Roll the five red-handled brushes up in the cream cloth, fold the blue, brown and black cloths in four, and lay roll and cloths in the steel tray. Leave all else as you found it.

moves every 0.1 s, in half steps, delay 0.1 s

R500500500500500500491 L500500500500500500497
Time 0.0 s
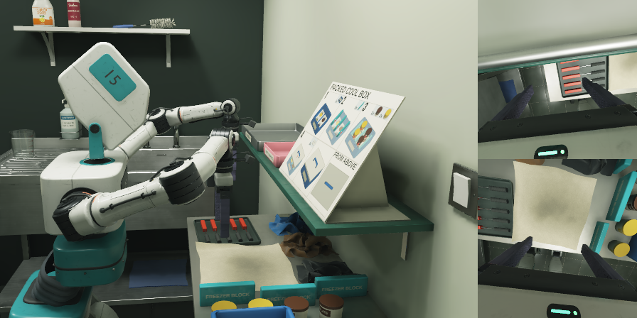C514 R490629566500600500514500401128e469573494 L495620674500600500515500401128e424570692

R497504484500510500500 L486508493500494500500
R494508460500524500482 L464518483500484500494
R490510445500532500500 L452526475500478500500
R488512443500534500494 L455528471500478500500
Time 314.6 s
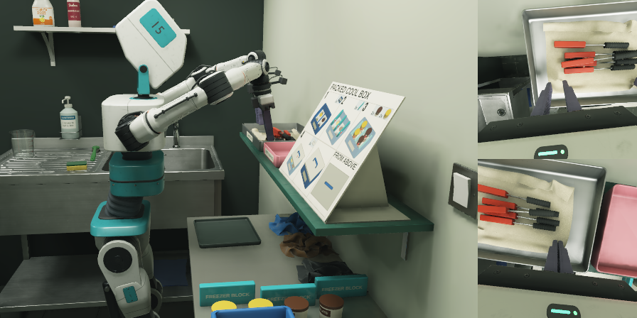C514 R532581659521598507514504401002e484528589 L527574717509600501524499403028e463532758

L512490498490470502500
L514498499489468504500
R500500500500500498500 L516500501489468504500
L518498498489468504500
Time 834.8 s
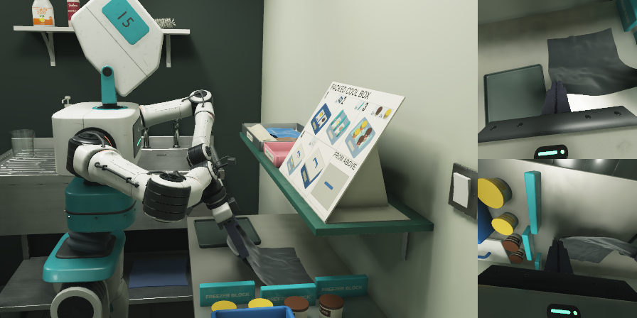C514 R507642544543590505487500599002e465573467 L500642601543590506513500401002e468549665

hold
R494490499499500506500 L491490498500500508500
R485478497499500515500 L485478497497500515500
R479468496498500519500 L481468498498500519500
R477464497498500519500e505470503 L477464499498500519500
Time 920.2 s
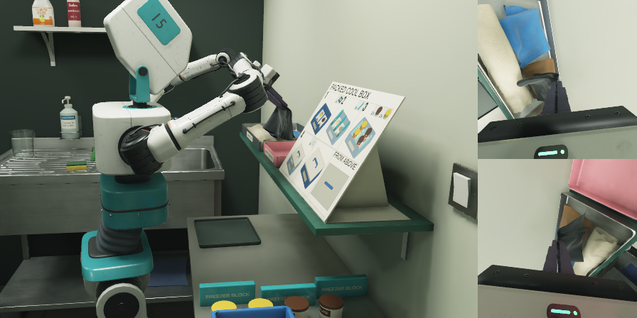C514 R543549658560557556436576492004e507527547 L542549679577563491564424508002e425533713

R500490500 L500488500
hold
hold
hold
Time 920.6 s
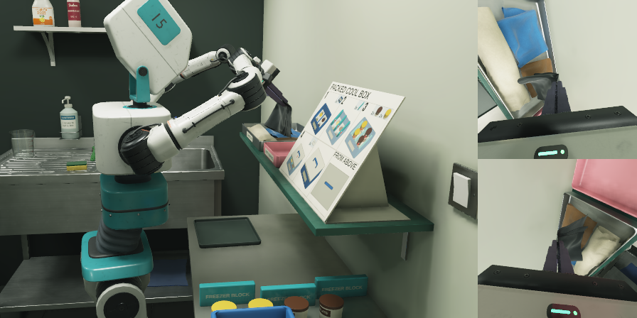C514 R543546658560557556436576492004e506526548 L542546679577563491564424508002e426532712

hold
hold
R500500500
hold
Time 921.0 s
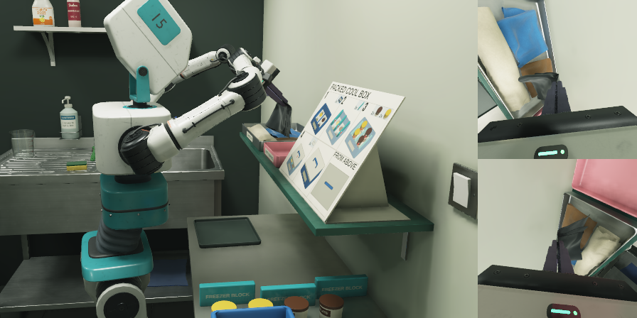C514 R543546658560557556436576492004e506526548 L541546679577563491564424508002e425532712

hold
hold
hold
hold
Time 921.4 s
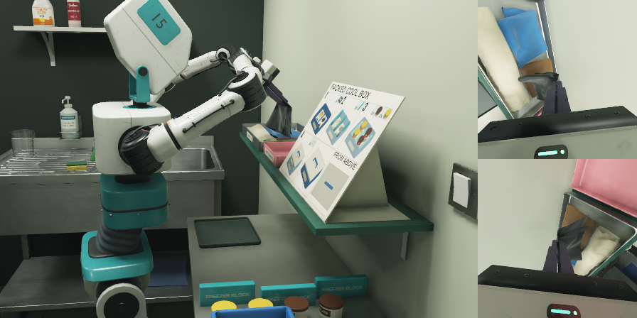C514 R543546658560557556436576492004e506526548 L541546679577563491564424508002e425532712

hold
hold
hold
hold
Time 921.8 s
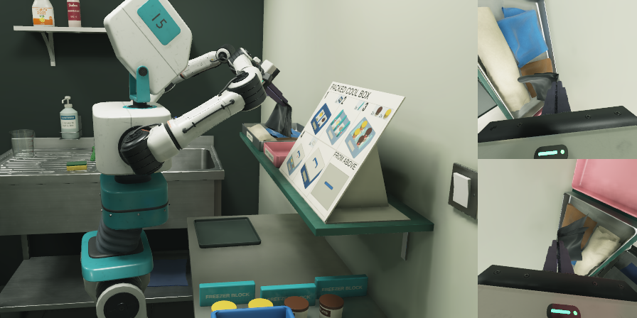C514 R543546658560557556436576492004e506526548 L541546679577563491564424508002e425532712

hold
hold
hold
hold
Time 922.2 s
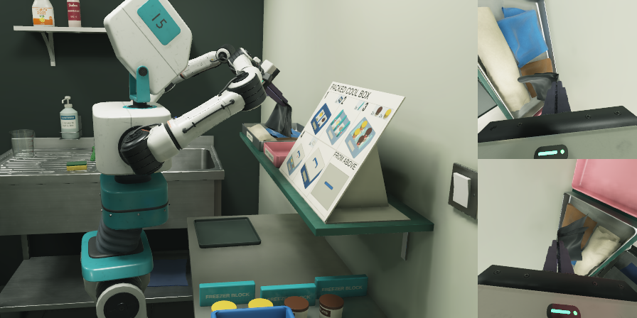C514 R543546658560557556436576492004e506526548 L541546679577563491564424508002e425532712

hold
hold
R495508507 L495508507
R488516513 L490518512
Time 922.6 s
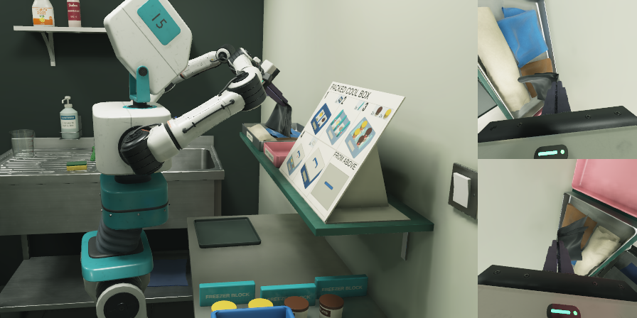C514 R543546659560557556436576492004e506526548 L541546679577563491564424508002e425532712

R487524517 L487524517
R489524515e496500509 L489526515
R492524510 L492524510
R495520505 L495524505
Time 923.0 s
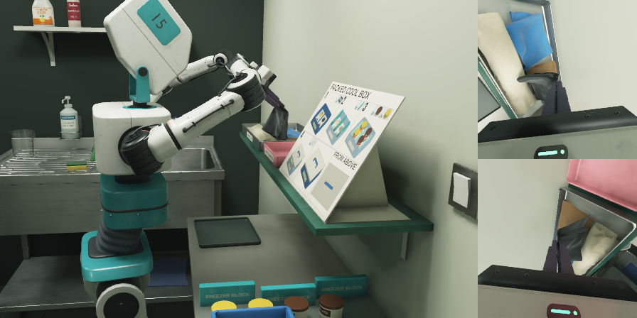C514 R540552662561557556436576492004e506527550 L539552682577563491564423508002e422536715

R496522503 L496522503
R498522502 L498522502
R500520500 L500520502e493502504
R502520500 L502520500
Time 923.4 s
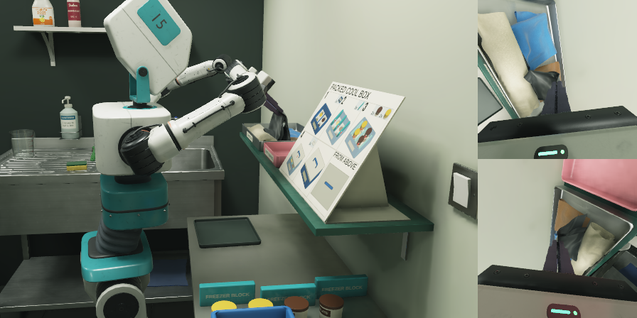C514 R540556662560557556436576492004e506528551 L538556683577563491564423508002e421538716

R504520499 L504518499
R504520501 L504518501
R506516501 L504518501
R506514501498500502500 L506514501498500502500
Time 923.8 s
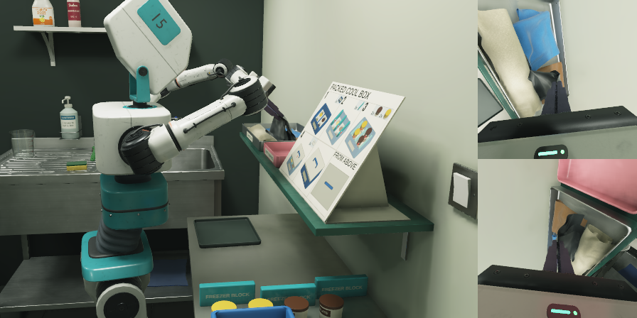C514 R541561663560557556436576492004e508530550 L539561683577563491564424508002e420539716

R508512500499500504500 L508512500499500504500
R511512502499500506500 L511510502499500506500
R515510501499500506500 L515510503499500506500
R519506502500500508500 L519508502500500508500
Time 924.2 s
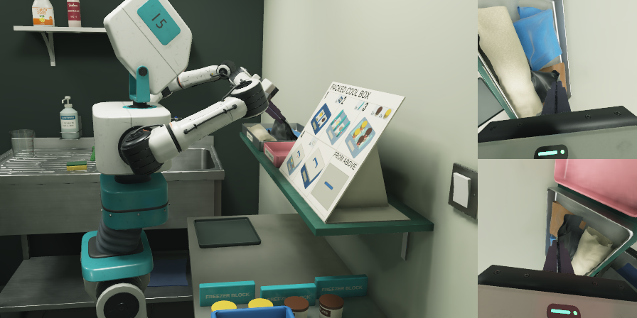C514 R543563663558559555433574491004e508532551 L541563683574566490567426509002e423539716

R523506503500500508500 L523508501500500508500
R527508502500500510500 L529508502500500508500
R531512504498500511500 L531512504498500511500
R533514503499500513500 L531514504499500513500
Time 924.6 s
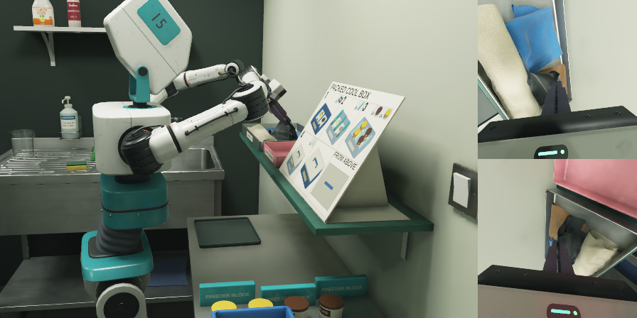C514 R548565663554564555428569491004e509534552 L547565684570571489572431509002e429537713

R533516503499500513500 L533516503499500513500
R533518501499500513500 L533518503499500513500
R533520501500500510500 L533520503499498513500
R533522501500500510500 L531522502500498510500
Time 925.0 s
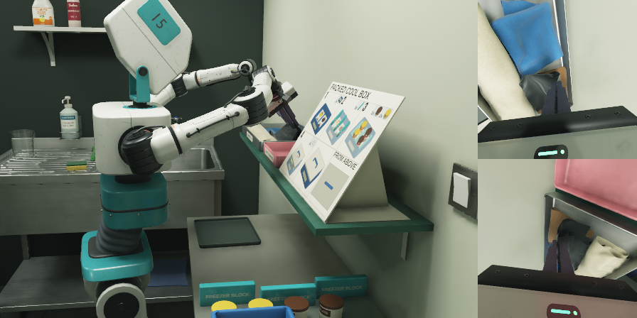C514 R556568664547569554422561490004e509538555 L554569685562577488578439510002e439536708

R531522502500500508500 L529524502500500508500
R525520503500500508500 L525522503500500508500
R521518504499500506500 L521520504
R519516502 L517516503500500502500
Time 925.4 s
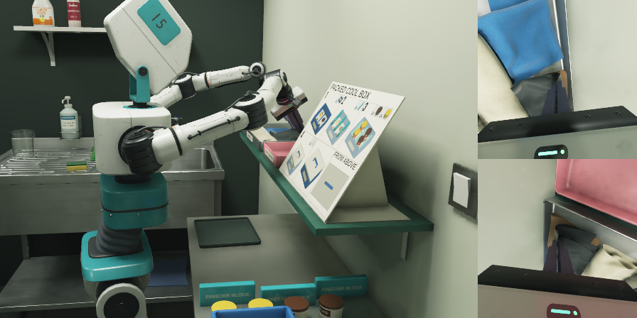C514 R562573665543573554418556490004e509542559 L560574685557581488582444510002e448537702

R515514501 L515514501500500502500
R512512499500502502500 L513510501
R510510500 L510510500
R508506500 L507506503
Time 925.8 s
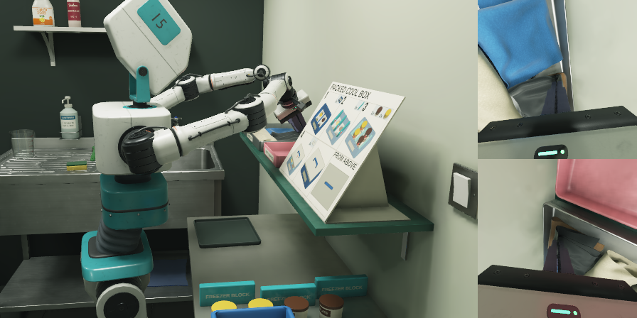C514 R565576665542573554417554490004e509544561 L563577685556582488583445510002e452538700

R504504501 L505504503
R502504502 L504502501
R502502502
hold
